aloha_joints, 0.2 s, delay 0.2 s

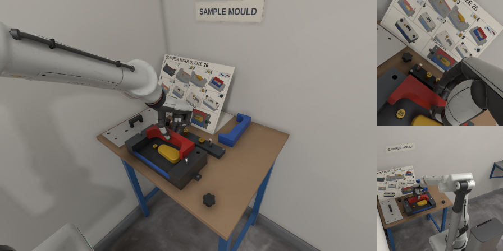R joints -13 1 119 -18 30 11, 590 127 93, -4 2 -100, 100 5 -4, 22, tips 22 43 176, 34 86 178, 9 85 178, -14 61 79, -31 59 72. Torso joints 386. Base. Camera 226 -292 525, 60 54 -59, 64 -77 -6
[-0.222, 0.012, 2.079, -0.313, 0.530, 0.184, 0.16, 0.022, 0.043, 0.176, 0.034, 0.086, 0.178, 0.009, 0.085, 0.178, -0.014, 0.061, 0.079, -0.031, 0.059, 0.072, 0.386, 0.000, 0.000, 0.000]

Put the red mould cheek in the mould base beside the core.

[-0.240, 0.071, 2.038, -0.374, 0.577, 0.210, 0.05, 0.024, 0.072, 0.166, 0.031, 0.071, 0.173, 0.008, 0.072, 0.172, -0.015, 0.062, 0.079, -0.030, 0.059, 0.072, 0.386, 0.000, 0.000, 0.000]
